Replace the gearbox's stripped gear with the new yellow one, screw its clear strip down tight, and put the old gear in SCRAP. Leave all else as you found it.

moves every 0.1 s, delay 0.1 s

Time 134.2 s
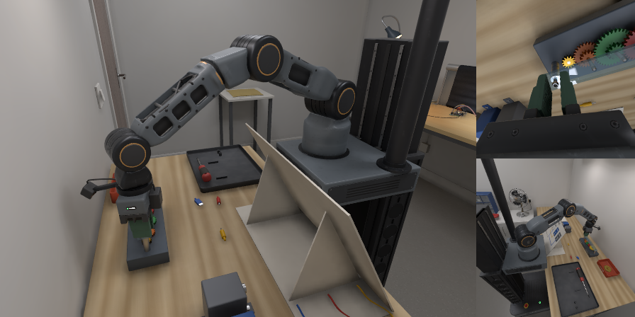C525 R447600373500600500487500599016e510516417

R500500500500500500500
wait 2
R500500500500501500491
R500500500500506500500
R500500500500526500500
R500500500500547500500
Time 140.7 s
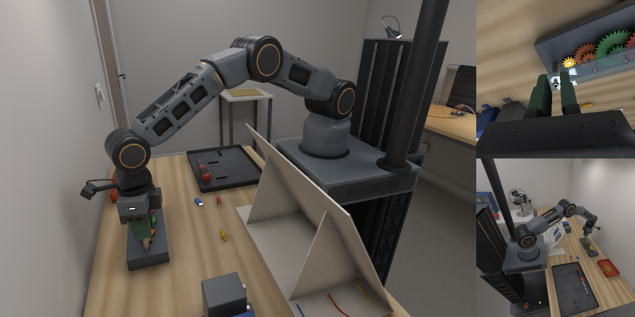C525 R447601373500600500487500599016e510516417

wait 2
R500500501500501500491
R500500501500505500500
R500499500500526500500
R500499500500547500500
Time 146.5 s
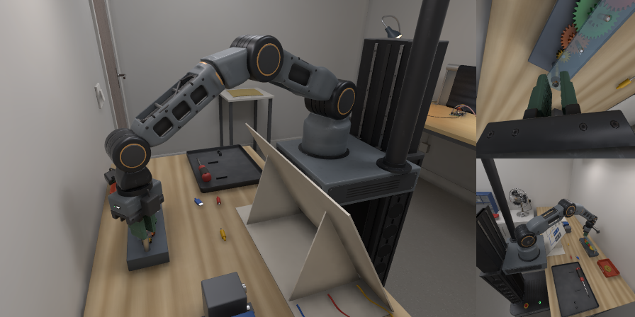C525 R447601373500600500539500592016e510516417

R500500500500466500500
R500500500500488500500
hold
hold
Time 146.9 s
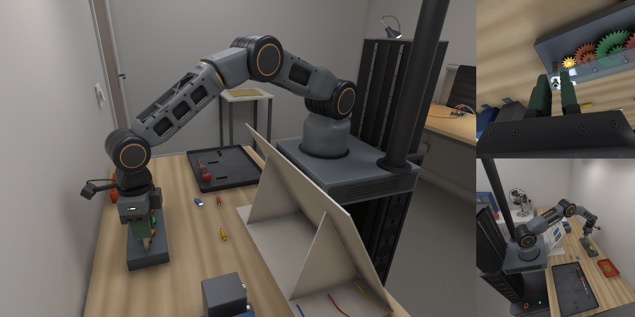C525 R447601373500600500486500599016e510516417

R500500500500501500490
R500500500500505500500
R500500500500524500500
R500500500500544500500
R500500500500553500500
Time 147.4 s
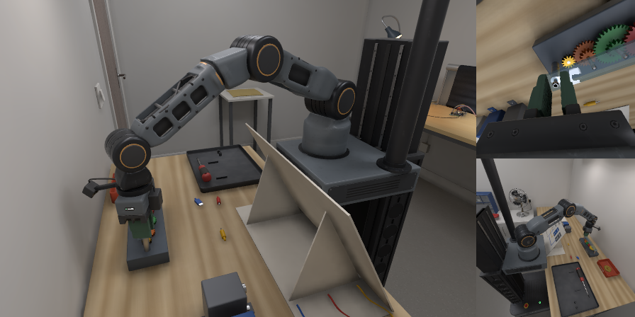C525 R447601373500600500502500600016e510516417

R500499500500554500500
R500499500500554500500
R500499500501554500497
R500499500501554500500
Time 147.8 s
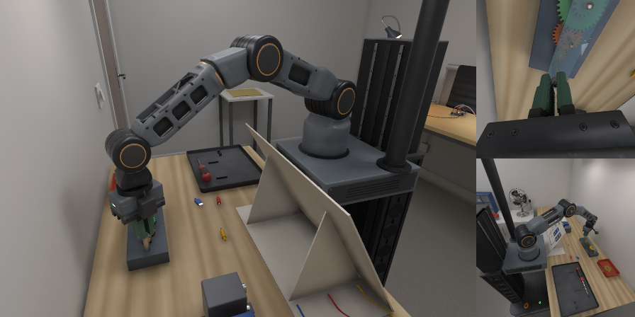C525 R447601373500600500575500567008e510516417

R500499500500554500500
R500499500500554500500
R500499500500554500500
R500499500501554500500
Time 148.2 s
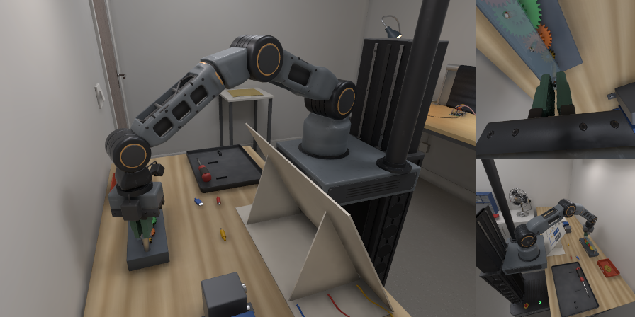C525 R447601373500600500600500490008e510516417

R499499500501554500500
R499499500500554501500
R499499500500554501500
R499499500500554500500
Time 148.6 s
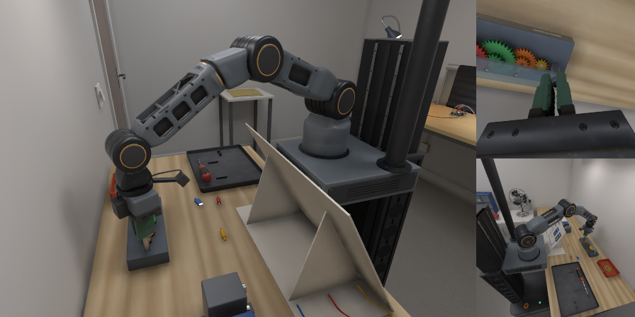C525 R448601373500600500560500420008e510516417

R499499500500554500500
R499499500500554500500
R499499500501555500500
R499499500501554501500
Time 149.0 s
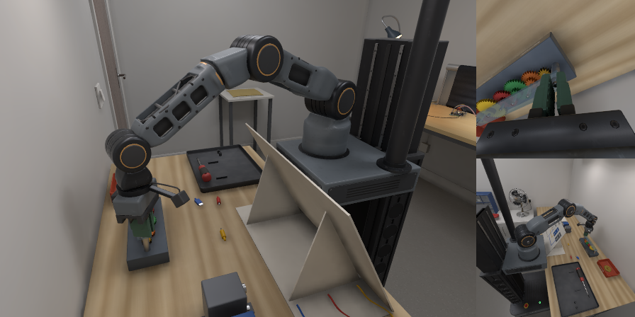C525 R448601373500600500482500402008e510516417

R499499500500555501500
R499499500500555500500
R499499500500554500500
R499499500501554501500
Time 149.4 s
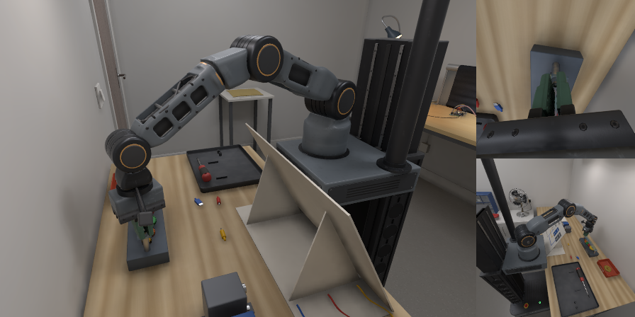C525 R447601373500600500415500447008e510516417

R499499501501554501500
R500499501500554500500
R500499501500551500500
R500499501500532500500
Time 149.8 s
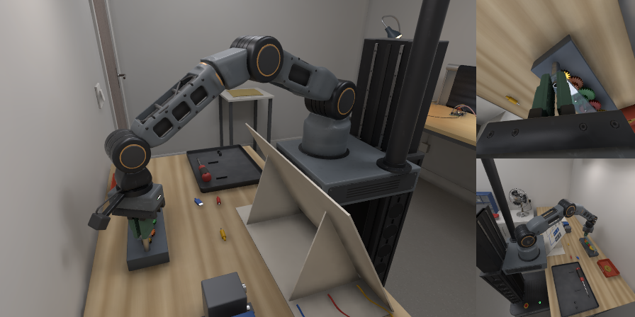C525 R447601373500600500404500526008e510516417

hold
hold
hold
R500499500501499501508
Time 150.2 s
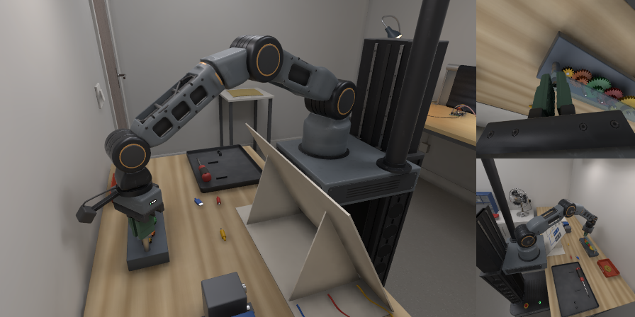C525 R447601373500600499415501552008e510516417

R500499500501495501500
R500499500500474500500
R500499501499452499500
R500500501500444499500
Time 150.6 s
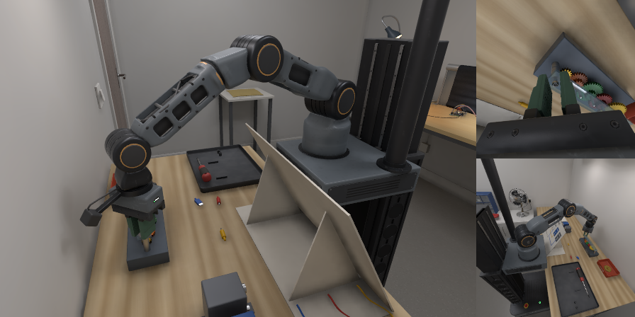C525 R447601373500600500404500527016e510516417

R500500500500441500500
R500500499499441500500
R500500500499442500500
R500500501500441500500
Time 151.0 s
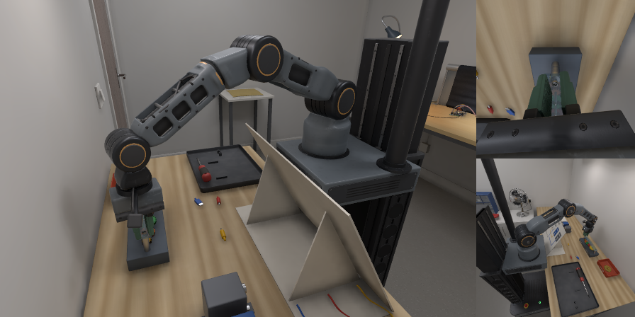C525 R447601373500600500418500442016e510516417

R500500500500442500500
R500500500500441500500
R500500500500441500500
R500500500500442499500
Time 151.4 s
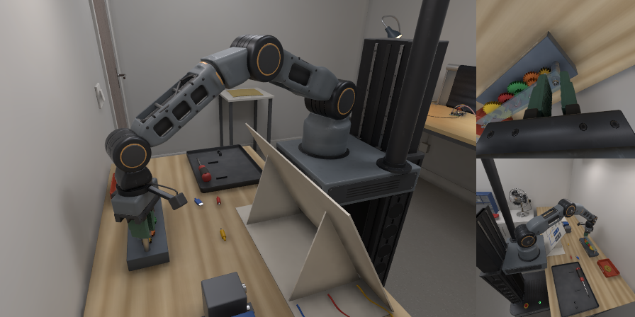C525 R447601373500600500494500400016e510516417

R500500500500441499500
R500500500499441500500
R500500500499442500500
R500500500500441500500
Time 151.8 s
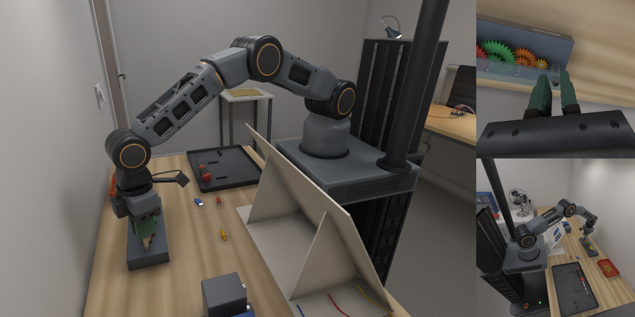C525 R447601373500600500574500433016e510516417

R500500500500441500500
R500500500500441500500
R500500500500441500500
R500500500500441500500
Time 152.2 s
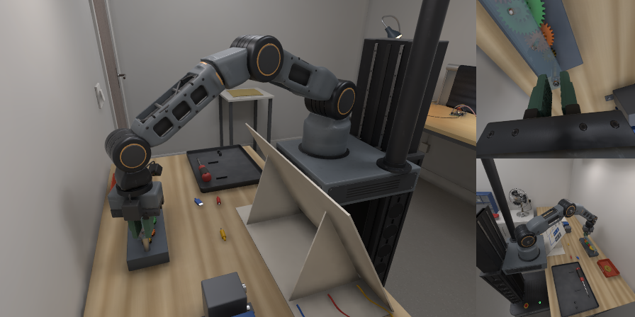C525 R447601373500600500596500527016e510516417

R500500500499441500500
R500499500499441499500
R500499501500442500500
R500500500500442500500
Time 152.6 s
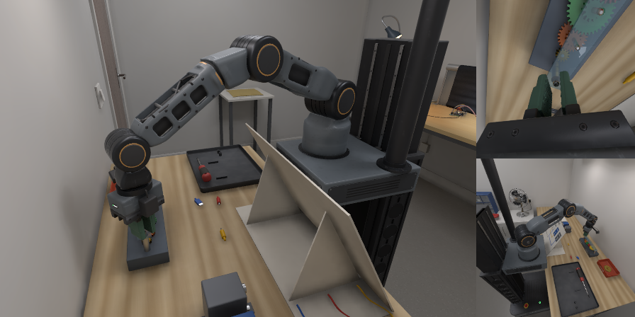C525 R447601373500600500539500592016e510516417

R500500500500445500500
R500500500500466500500
R500500500500488500500
hold
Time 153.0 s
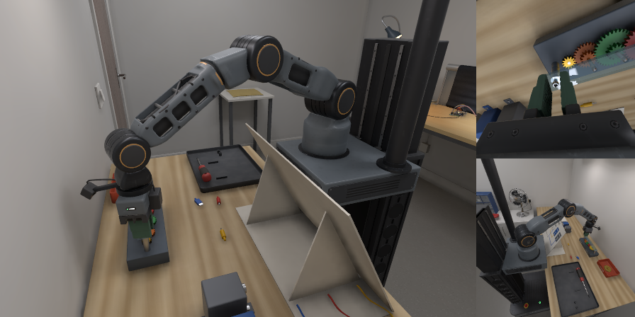C525 R447601373500600500487500599016e510516417

hold
R500500500500502500491
R500500500500506500500
R500500500500524500500
